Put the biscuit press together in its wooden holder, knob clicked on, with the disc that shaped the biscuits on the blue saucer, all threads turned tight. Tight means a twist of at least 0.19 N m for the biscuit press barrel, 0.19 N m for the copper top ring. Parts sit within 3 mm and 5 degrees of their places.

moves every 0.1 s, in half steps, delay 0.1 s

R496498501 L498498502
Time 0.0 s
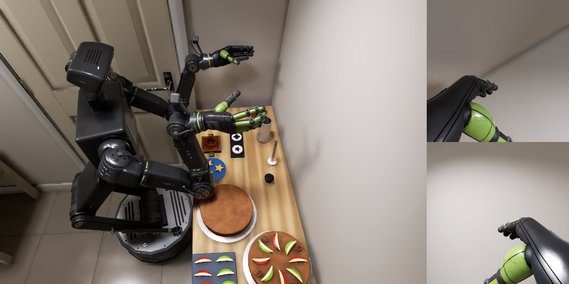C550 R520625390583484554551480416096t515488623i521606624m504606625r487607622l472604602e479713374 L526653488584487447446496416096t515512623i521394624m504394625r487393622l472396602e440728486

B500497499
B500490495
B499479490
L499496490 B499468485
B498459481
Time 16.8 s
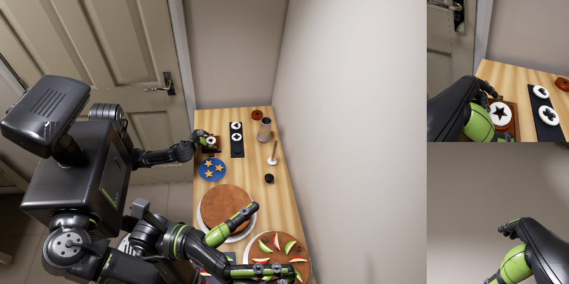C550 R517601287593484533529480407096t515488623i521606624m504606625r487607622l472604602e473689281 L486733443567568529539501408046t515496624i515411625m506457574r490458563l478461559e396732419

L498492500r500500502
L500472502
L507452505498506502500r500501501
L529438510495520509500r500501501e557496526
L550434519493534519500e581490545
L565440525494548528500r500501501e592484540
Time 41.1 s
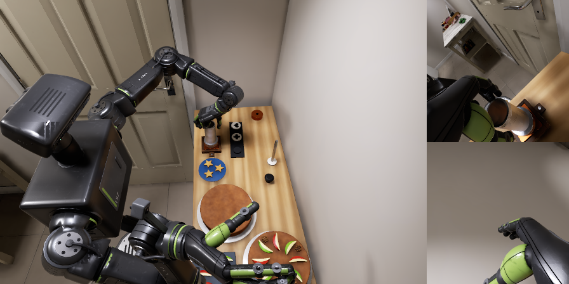C550 R517601287593484533529480407096t515488623i521606624m504606625r487607622l472604602e473689281 L486709444500600500600500502064t514493624i524414625m506414625r490460562l478461556e448643472

L498498500498394500500l500500503e460510527
L496498499500394500500r500500502
L496498498500394500500
L496498498500394498500r500499501l501500501
L496496498500394498500r500499501
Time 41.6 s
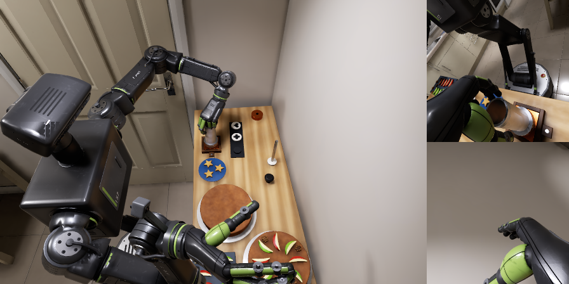C550 R517601287593484533529479407096t515488623i521606624m504606625r487607622l472604602e472689281 L487709444500600500542500591064t514493624i524414625m506414625r490460565l479461560e432647481

L496496498500394500500
L498498498500394500500
L498498498500394498500
L496498498500398498500
L496496498500404498500
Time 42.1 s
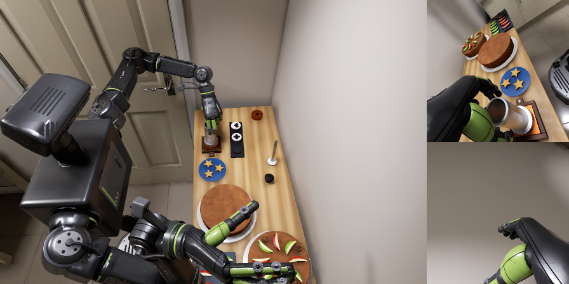C550 R517601287593484533529479407096t515488623i521606624m504606625r487607622l472604602e472690281 L486709444499600500448499585064t514493624i524414625m506414625r490460566l479461560e407652487

L499498496500410498500
L499498496498414498500e456514496
L498498498498418500500
L498496498500420500500
L498496498500420500500
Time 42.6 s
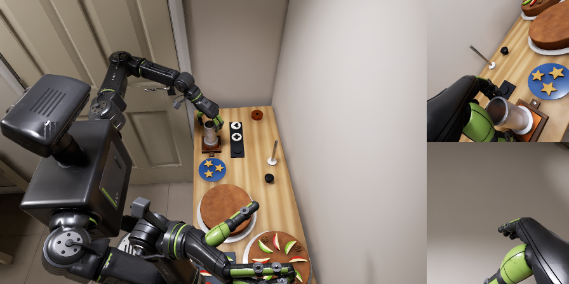C550 R517601287593484533529479407096t515488623i521606624m504606625r487607622l472604602e473690281 L486709444500600500405500531064t514493624i524414625m506414625r490460566l479461560e397655487

L500498498500418500500
L500496498500416500500
L500496500500412498500
Re498500500 L500498500500404498500e592474494
L500498498500398500500
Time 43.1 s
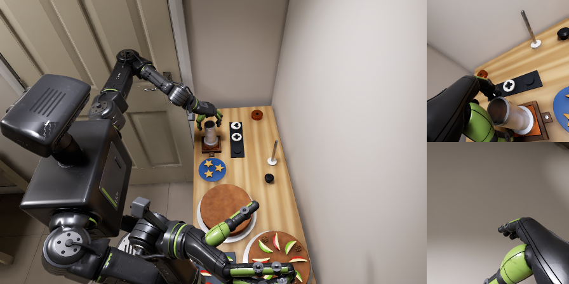C550 R517601287593484533529480407096t515488623i521606624m504606625r487607622l472604602e473690281 L486709444500600499412499452064t514493624i524414625m506414625r490460566l479461560e411652487

L500494500502394500500
L498498498500392502500e624468460
L498496498502420500500
L496496499502462500500
hold
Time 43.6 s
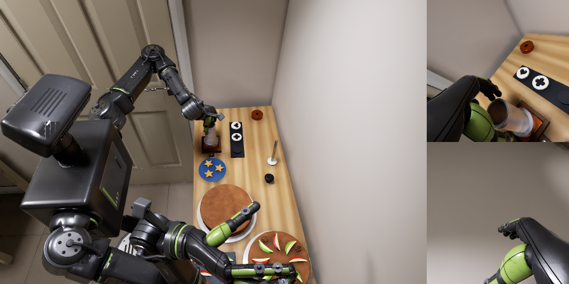C550 R517602287593484533529480407096t515488623i521606624m504606625r487607622l472604602e473689281 L486709444501600500470500405064t514493624i524414625m506414625r490460566l479461560e434646480

L496498499
Lt501499500i500501500m501501500
Lt501488500i500512500m501512500
hold
Lt500489500i500512500m500512500
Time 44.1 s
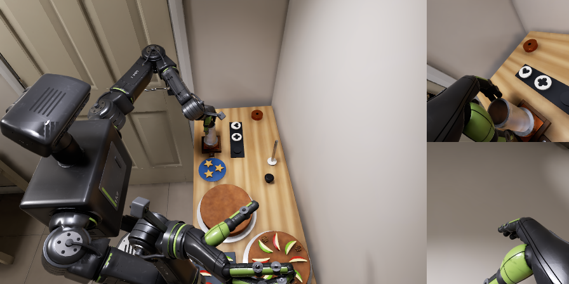C550 R517601287593484533529480407096t515488623i521606624m504606625r487607622l472604602e473689281 L486709444500600500470500405047t515485625i524423626m507422625r490460566l479461560e435645480

Lt500499500
Lt500494499i499504499m499504499l500500499
L498498498500502500500t502478495i498511497m499510496r500500497l500500498
Lt503463489i498517496m499516494l500500497
Lt503461487i498519495m500517493r500500497l501500497
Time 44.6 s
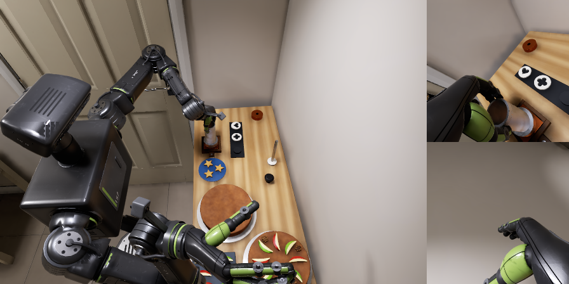C550 R517601287593484533529480407096t515488623i521606624m504606625r487607622l472604602e473689281 L486709444500600500469500405042t515483624i524426625m506426625r490460564l479461558e435646480

L498498498500528500500t503460487i498521495m500520493r500500497
L498498500500570500500t503461487r500500497l501499497
L496500499500598500500i497522494r500500497
L496500499500606500500r500500497l500500498
L496500499500604500500r500499497l500500498
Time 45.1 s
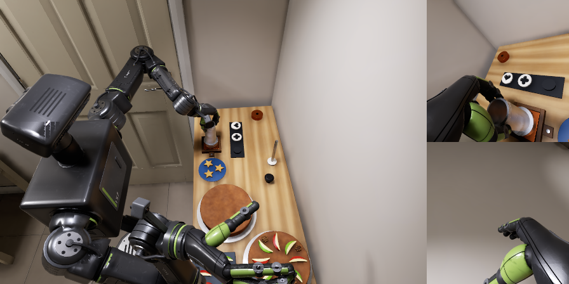C550 R516601287593484533529479407096t515488623i521606624m504606625r487607622l472604602e473689281 L486709444499600500418499443041t516482624i524426625m506426625r490460560l479460554e415651486

L496500498500596500500
L496500498500590500500
L496502498500586500500r499499498l500499499
L496502499500582500500e472512496
L496502499500580502500
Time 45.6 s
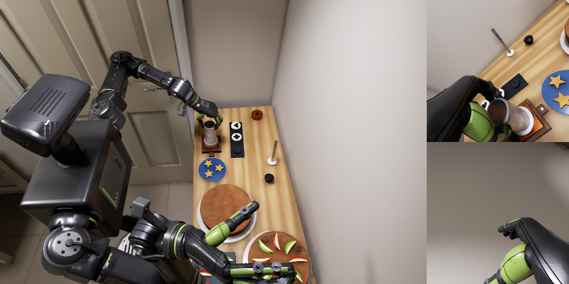C550 R517601287593484533529480407096t515488623i521606624m504606625r487607622l472604602e473690281 L486709444500600500403500523041t516482624i524426625m506426625r490459557l479459552e397655487

L496502499500580502500t502461487r500499499l500499499
L496502499500580502500
L496502499500584502500
L496502499500588502500
L496502499500594502500e575476496
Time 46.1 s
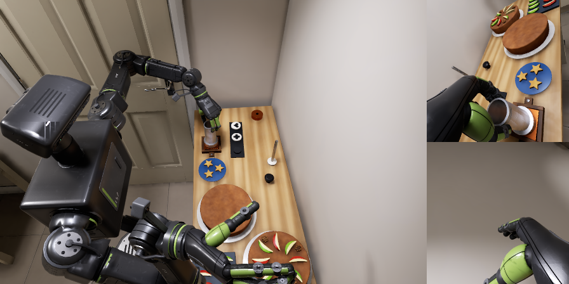C550 R517602287593484533529480407096t515488623i521606624m504606625r487607622l472604602e473689281 L487709444501600501454500589041t516482624i524426625m506426625r490458556l478458551e405654487

L496502499499602504500
L496502498499608504500e601470481
L496500498502608502500
L496500499502608502500e597474468
L496500499502610502500
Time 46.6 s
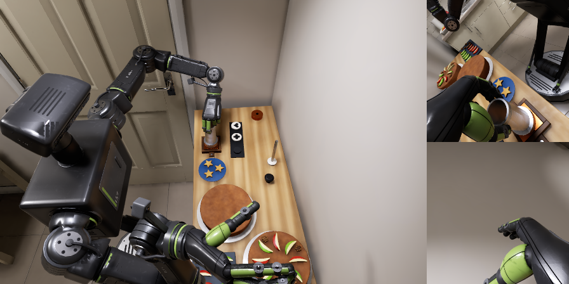C550 R517602287593484533529480407096t515488623i521606624m504606625r487607622l472604602e472690281 L486709444501600500550500587041t515482624i524426625m506426625r490458556l478458551e429647482

L498500500502610502500
L498500500502608502500e576488459
L498500500502602500500
L498498500502588500500
L498498500502572502500
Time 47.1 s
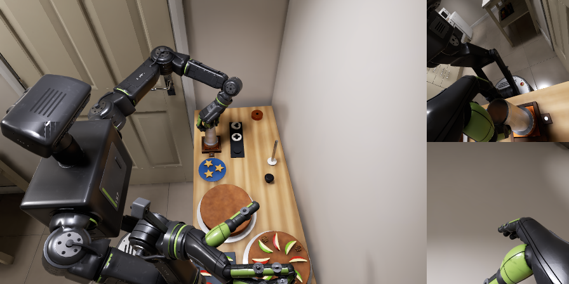C550 R517602287593484533529480407096t515488623i521606624m504606625r487607622l472604602e473689281 L486709444500600499598500520041t516483624i523426625m506427625r490458556l478458551e446644473

L498500500502556500500e522488483
L498500500502544500500t499461487m500518494r500499500
L498500500502536500500
L498500500500524500500
L500500500500512500500t496460486
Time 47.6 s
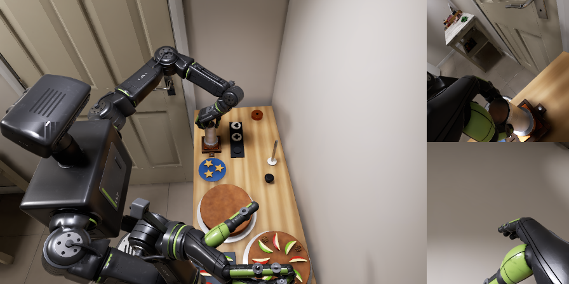C550 R517601287593484533529480407096t515488623i521606624m504606625r487607622l472604602e473689281 L486709443500600500598500482041t519483624i523426625m505428625r490457556l478458551e449642471

hold
Lt495461486
hold
Lt496477495i500512498m501510497
L498498500t500498500i500501500m500501500
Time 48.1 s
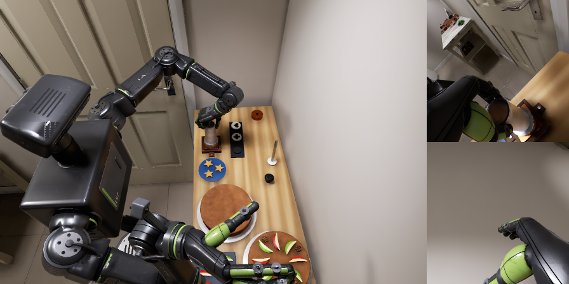C550 R517601287593484533529480407096t515488623i521606624m504606625r487607622l472604602e473689281 L486709444500600500598500480041t518483624i523426625m505427625r490457556l478458551e449642471

Lt501502500i500498500m500498500
Lt500504500i499496500m500496500
Lt499509500i500491500m500491500r500501502l500501501
Lt497511500i500487500m501486500
Lt497507500i501493500m501490500r500502506l501502505
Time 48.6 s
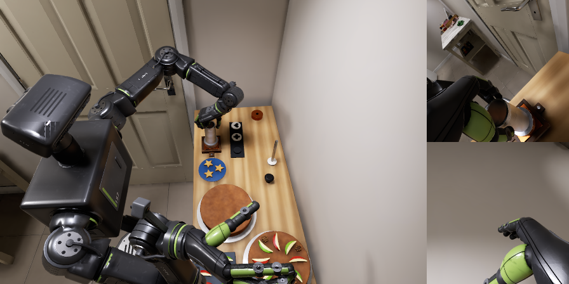C550 R517601287593484533529480407096t515488623i521606624m504606625r487607622l472604602e473689281 L486709444500600500598500480064t517493625i523414626m505415625r490458558l478459552e449642471

Lt497502500m501496500r500501504l501501503
Ll501502504
Lt499498500r500500502l501501503
hold
Lr500500502l500500502
Lr500500502
Lr500500502l500500501
L498486498r500500502l500500501
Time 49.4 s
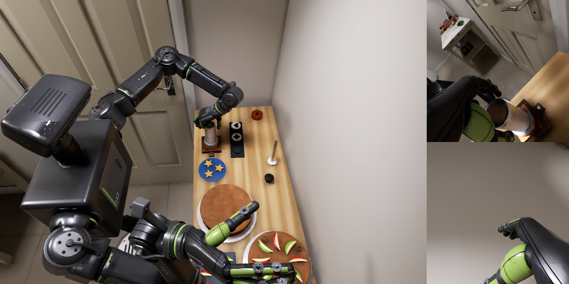C550 R517601287593484533529480407096t515488623i521606624m504606625r487607622l472604602e473689281 L486709444500600500598500480064t515493625i524414625m506414625r490459564l479461558e449642471

L498464498
L500448498500494500500r500501501
L506448497500484500500
L517458494500468500500
L525470493500448500500e511490489
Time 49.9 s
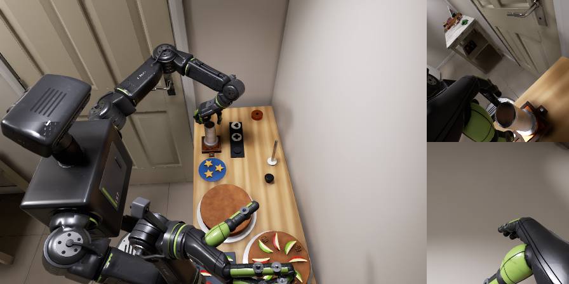C550 R517601287593484533529480407096t515488623i521606624m504606625r487607622l472604602e473689281 L488699443500600500599500488064t515493625i524414625m506414625r490460566l479462559e449639470

L529480492500434500500e509492491
L527488493500428500500
L523492493500424498500
L523494495500422498500
L523494495500422498500e484502512
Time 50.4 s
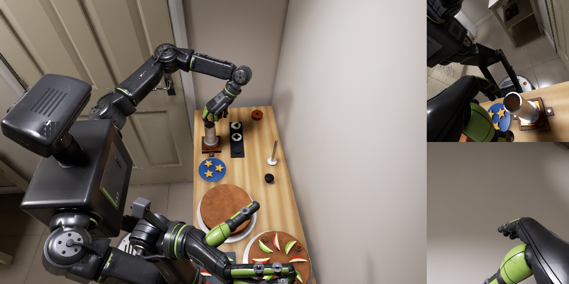C550 R517602287593484533529480407096t515488623i521606624m504606625r487607622l472604602e473689281 L496695442500600500586500551064t515493625i524414625m506414625r490460566l479462559e448640471

L523496493500422500500e476500515
L523496493498422498500e475504519
L523496493498424498500e471504520
L523496493500424500500e463504521
L523498493500422500500e463504521
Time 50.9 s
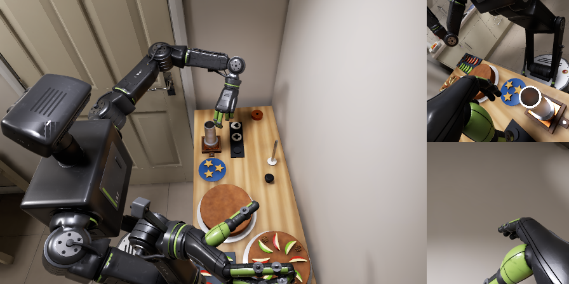C550 R517601287593484533529480407096t515488623i521606624m504606625r487607622l472604602e473689281 L503695440500600500529500596064t515493625i524414625m506414625r490460566l479462559e440640476

L523498493500422498500e461504521
L523498493500422498500e461504519
L523498493500422498500e464498515
L523500493500422498500
L523500493500422500500
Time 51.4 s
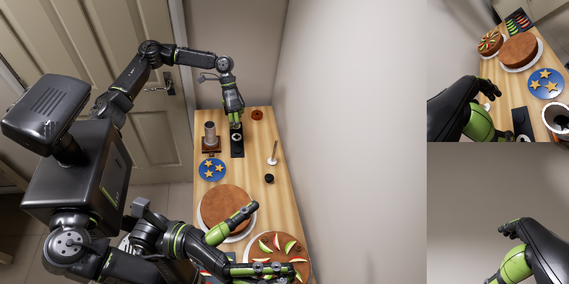C550 R517601287593484533529479407096t515488623i521606624m504606625r487607622l472604602e473689281 L510695439500600500457500590064t515493625i524414625m506414625r490460566l479462559e430640481

L525498491498422502500
L525498493494424503500
L525500495489424505500
L523500495485422506500e506506499
L523500495479424505500
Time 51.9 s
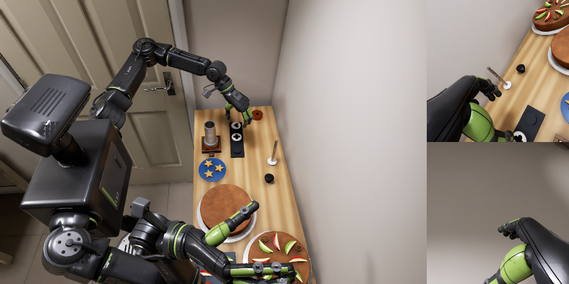C550 R517601287593484533529480407096t515488623i521606624m504606625r487607622l472604602e473689281 L517696438497600494408500539064t515493625i524414625m506414625r490460566l479462559e428639482

L523500497477424503500
L521500497476424499500
L521500497474424495500
L519502496475426493500
L519500496477426489500
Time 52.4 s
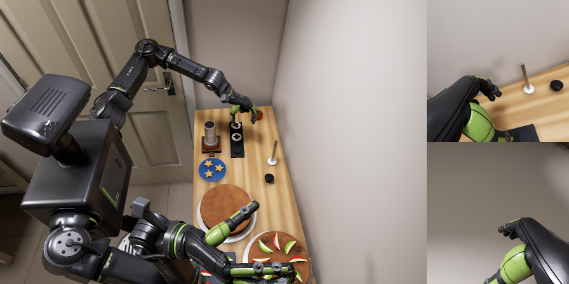C550 R517601287593484533529480407096t515488623i521606624m504606625r487607622l472604602e473689281 L524697436509596473405500470064t515493625i524414625m506414625r490460566l479462559e431640481

L519500494478426485500e532498486
L521502493476426481500e541498481
L524504489477428475500e547500478
L530504488476436469500
L538504487475452458500
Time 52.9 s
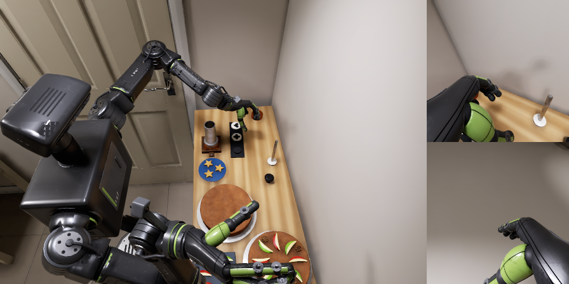C550 R517601287593484533529480407096t515488623i521606624m504606625r487607622l472604602e473689281 L532698435545584471445501417064t515493625i524414625m506414625r490460566l479462559e441641476

L542506489478470455500e534544484
L544506490479486457500e519560494
L541504493485496464500e513560496
Re502500500 L537502495491500477500e513544494
L525498493495500489500e511528491
